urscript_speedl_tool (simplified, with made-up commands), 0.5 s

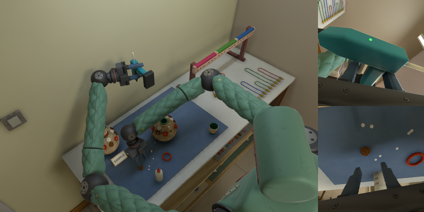R -139 1218 676, 23 94 -24, 65 3 76, 44. L -115 801 947, 96 -1 27, -5 -99 12, 48. Base. Camera 2083, -3 75 66, 100 4 0

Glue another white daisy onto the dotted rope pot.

right: speedl(in_tool([0.011, -0.018, 0.030, -0.08, 0.11, -0.10]), a=5)
right: rq_move(152)
left: speedl(in_tool([0.000, 0.000, 0.000, 0.00, 0.00, 0.00]), a=5)
left: rq_move(146)
set_base([0.000, 0.000, 0.000])
